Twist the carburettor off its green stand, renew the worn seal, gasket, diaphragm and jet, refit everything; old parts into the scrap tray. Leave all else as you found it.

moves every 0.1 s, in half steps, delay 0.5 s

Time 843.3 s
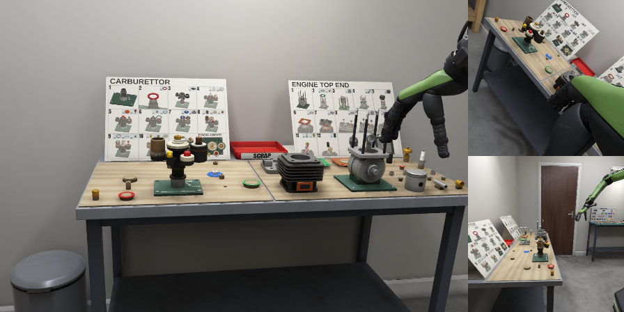C516 R581542434500600500446500584096t515488623i521606624m504606625r487607622e607438370

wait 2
Ri501500500r500489501
Ri502500500m501500500r500458494
Ri502500500m502500500r502437467
Rm502500500r503450448
Rr502479458
Rr501496480
Rr500499493
Rt500501500i500498501m500499500r500500494
R494504497502508500500t500509501i500488501m500491500r500501496
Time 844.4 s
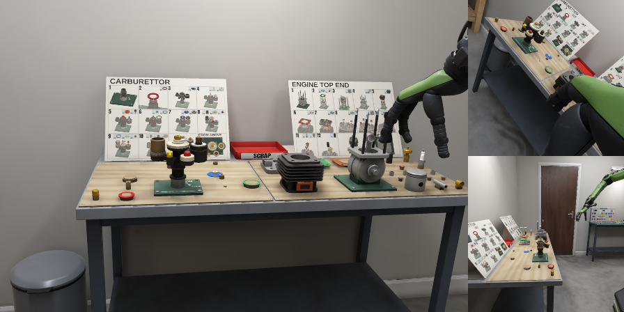C516 R581542434500600500446500584096t515488623i523605624m505606625r488550602e607438370

R486510495508520499500t500511501i500486501m500488500
R479514492512530499500t500514501i501489500m500488500
R473514487512536499500t500512500i501491500m500488500
R468510481512540499500t500506500i500496500m500495500
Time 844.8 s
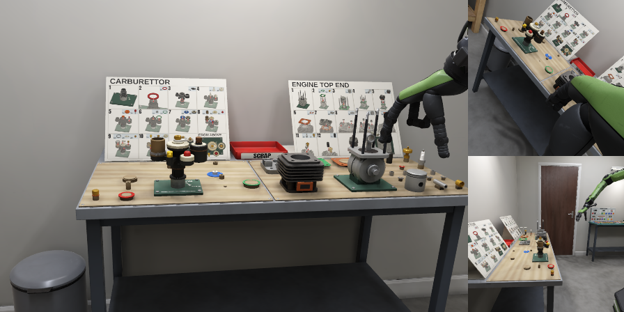C516 R581542434500600500446500584096t515488623i523605624m506606625r490539569e607438370

R464504476512546501500t500505500i500496500m500495500
R461496470510550501500t500507500i500499500
R458488461508550501500t501518499i499493500m500492499r500500498
R456478455506550501500t500505500i500497500m500497500r500500499
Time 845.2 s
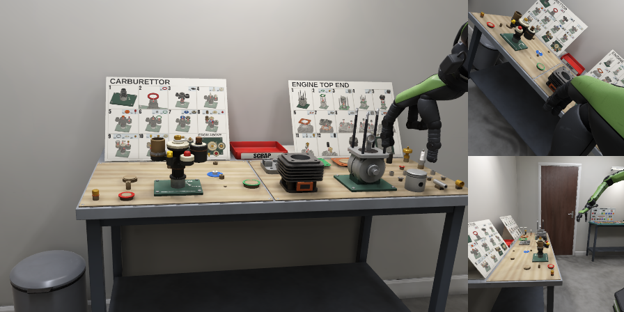C516 R578545433501600506461495592075t515502624i524591626m506593625r490540566e610444364

R459470448504550500500t500495500i500501500m501500500r500500501
R462464440502550502500m500503500r500500501
R464458436500548504500m500502500
R469458432496544504500t500497500
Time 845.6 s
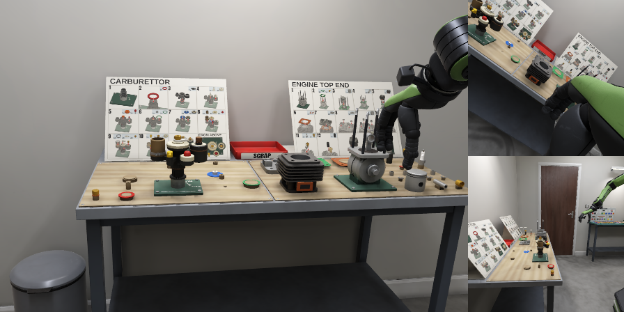C516 R570545427504599513495487599061t515510624i524586626m506587625r490540566e612457354

R473458433494540501500
R478460437494534501500
R484466444494528503500
R490478461496518502500
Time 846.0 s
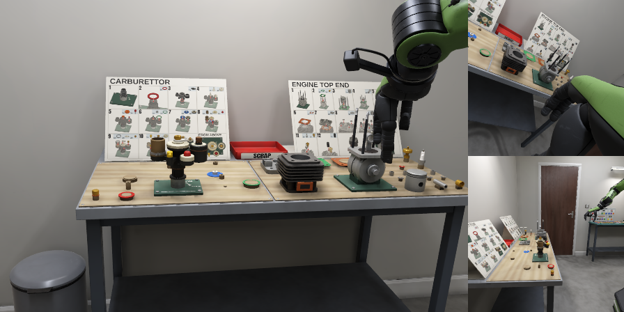C516 R561538415507599513533485593060t515510624i524585626m506585625r490540566e608471346

R496492483498508500500
hold
hold
hold
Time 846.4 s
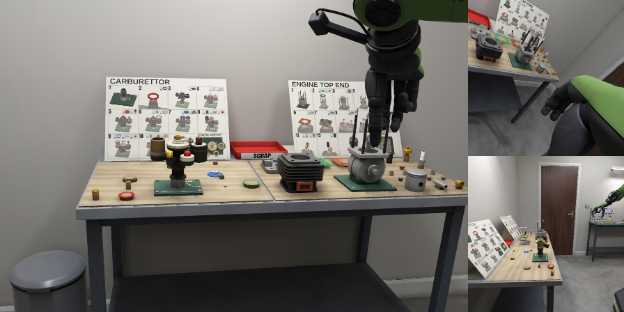C516 R555527399507600507560490579063t515508624i524585626m506586625r490540566e603482340

B500500497
B500500489
B500500478
B500500467
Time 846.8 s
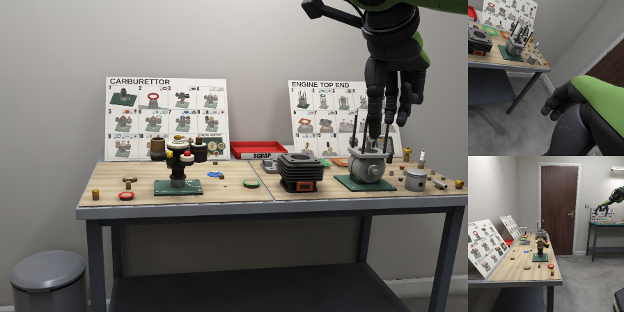C516 R554526397506600506563491577063t515508624i524585626m506586625r490540566e601484340

R502500498 B500500457
B500500448
B500500441
B500500434
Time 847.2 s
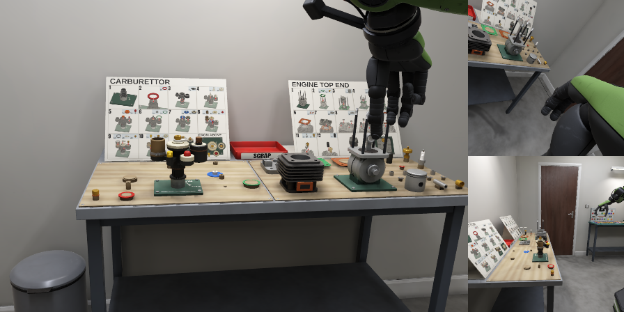C516 R557526396507600506564491576063t515508624i524585626m506586625r490540566e603484337

R500500498 B500500429
B500500425
B500500423
B500500421
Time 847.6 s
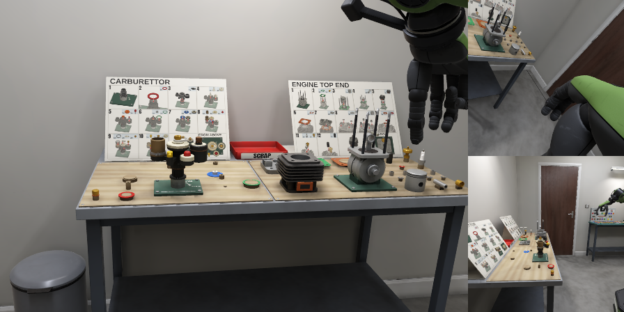C516 R572526389508600505574491566063t515508624i524585626m506586625r490540566e610484322

B500500422
B500500425
B500500429
B500500434
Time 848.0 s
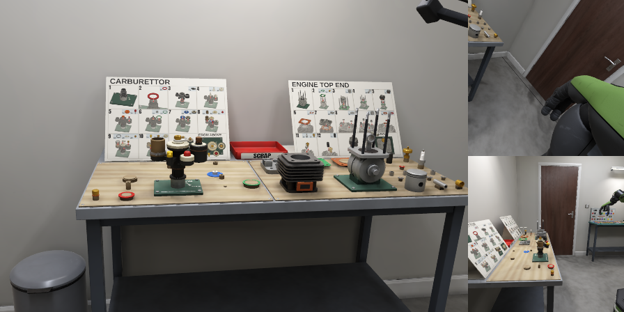C516 R594527372508600503587491548063t515508624i524585626m506586625r490540566e616483299

B500500440
B500500448
B500500458
B500500467
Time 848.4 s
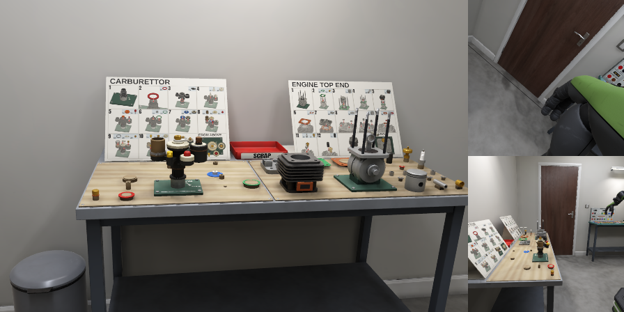C516 R612527350509600501596491527063t515508624i524585626m506586625r490540566e617483274

R500498503 B500500477
B500500488
R500500503 B502500497
B507500501
